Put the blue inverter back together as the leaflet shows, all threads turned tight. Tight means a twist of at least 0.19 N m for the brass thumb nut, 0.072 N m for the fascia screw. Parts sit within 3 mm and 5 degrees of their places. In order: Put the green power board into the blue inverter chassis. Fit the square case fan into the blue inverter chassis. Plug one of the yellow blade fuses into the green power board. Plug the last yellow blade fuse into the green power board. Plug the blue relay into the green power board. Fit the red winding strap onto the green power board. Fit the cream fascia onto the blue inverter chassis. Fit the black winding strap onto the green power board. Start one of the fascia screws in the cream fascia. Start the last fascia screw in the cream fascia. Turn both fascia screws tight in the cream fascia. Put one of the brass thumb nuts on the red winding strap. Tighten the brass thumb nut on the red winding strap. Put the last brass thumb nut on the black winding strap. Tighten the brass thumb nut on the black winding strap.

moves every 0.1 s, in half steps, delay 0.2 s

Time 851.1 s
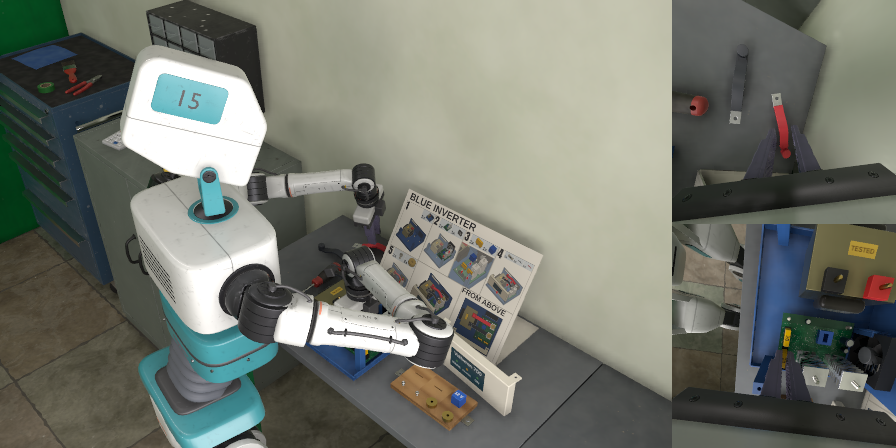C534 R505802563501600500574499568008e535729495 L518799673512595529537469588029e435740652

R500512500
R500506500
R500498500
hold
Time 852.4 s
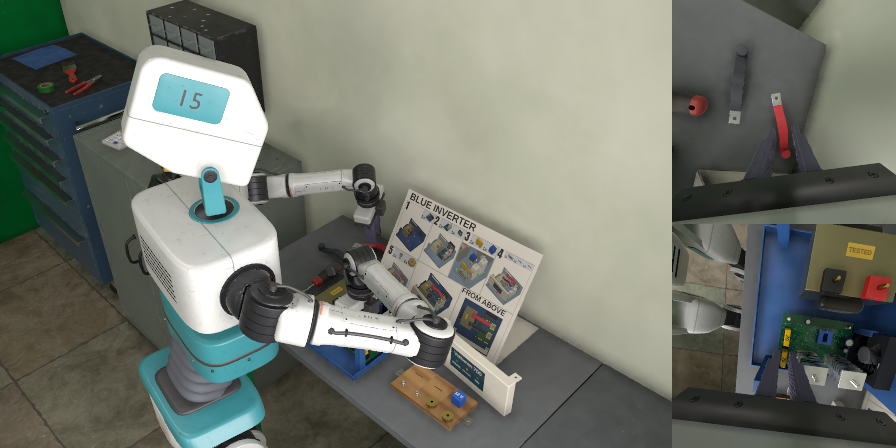C534 R505801563499600500574501568016e535729494 L518799673512595529537469588029e435740652

R510420495507500488500
R525430486507500486500
R544452473509500485526
R565482459511500483500
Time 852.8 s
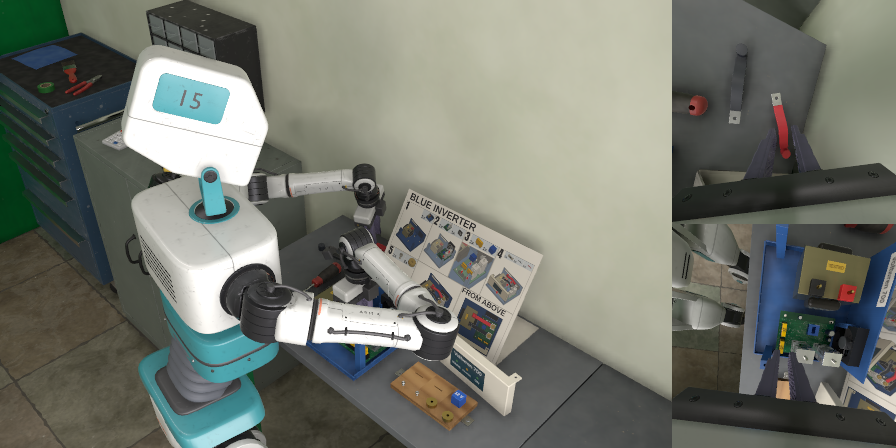C534 R507785562506600504573493568016e537722493 L518799673512595529537469588029e435740652

R580508450513500481500
R586524444514500479500
R588530442511500481500
R585532438500500496500
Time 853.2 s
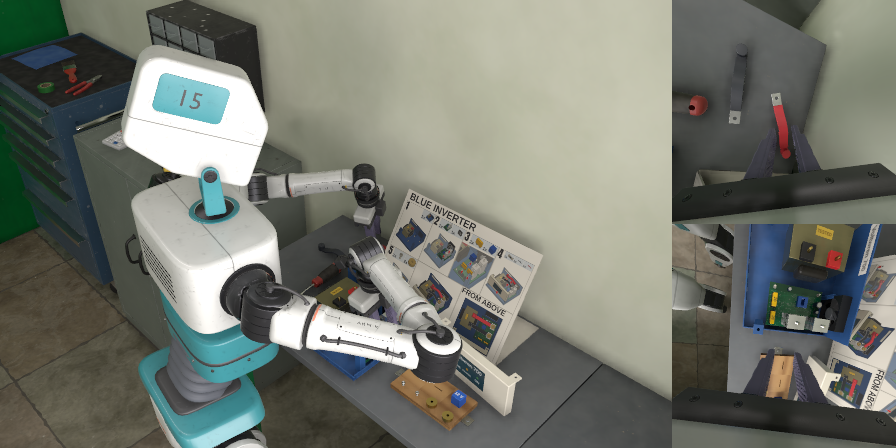C534 R522783553519597514571476566042e535718476 L518799673512595529537469588029e435740652

R579534434491500513500
R575534437486500521500
R569532441486500521500
R560526448487500517500
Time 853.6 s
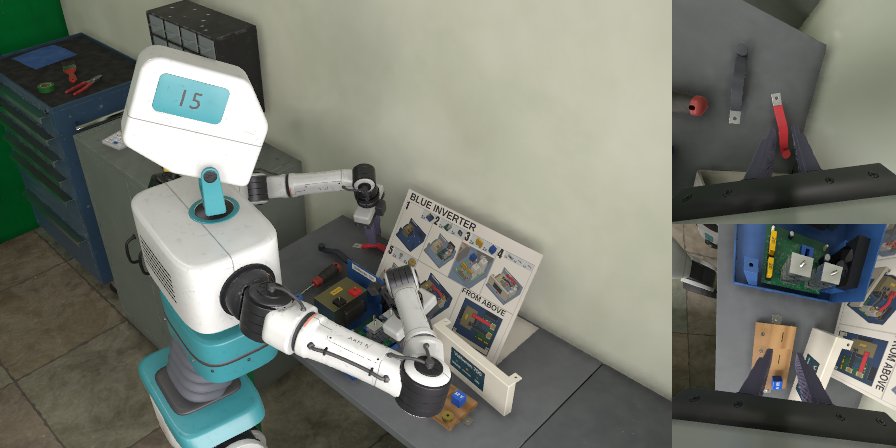C534 R541790539518598513572478566042e528717456 L518799673512595529537469588029e435740652

R552522454489500515500e504494504
R543518463491500511500
R534514470493500508500
R524510480496500506500
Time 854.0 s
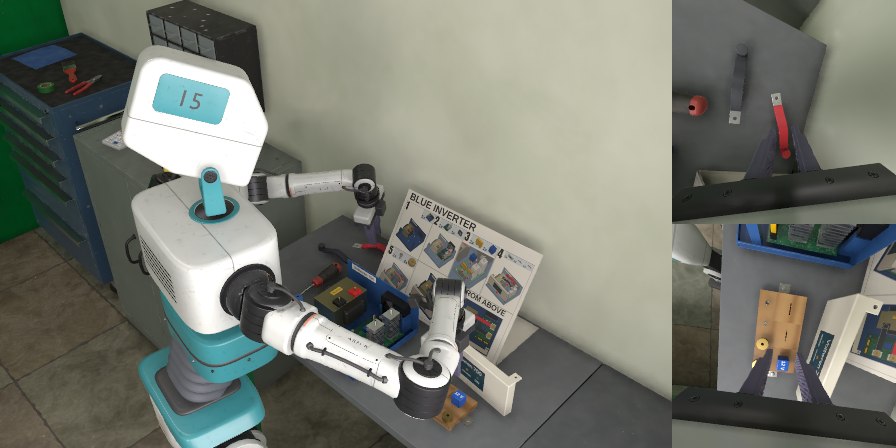C534 R554796528504600504574494568042e527716455 L518799673512595529537469588029e435740652

R515506487496500504500
R508504495
hold
R500500500
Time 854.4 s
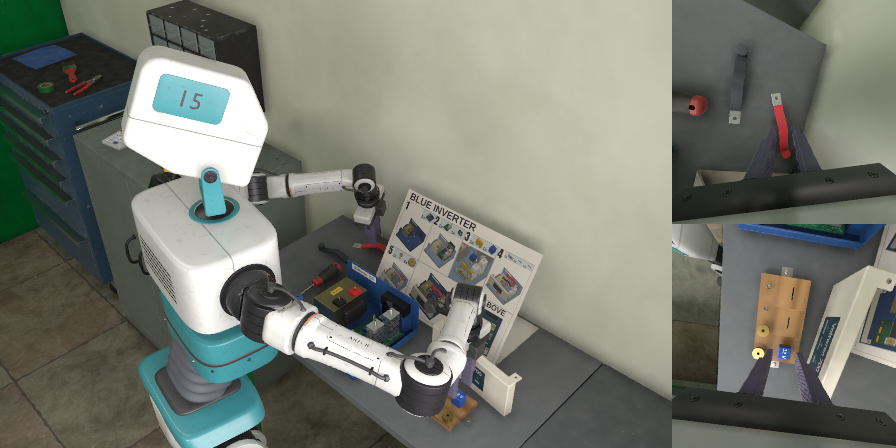C534 R559798524500600500574500568042e528717456 L518799673512595529537469588029e435740652

hold
R500502500500500500500
R500516500
R500532500500502500500
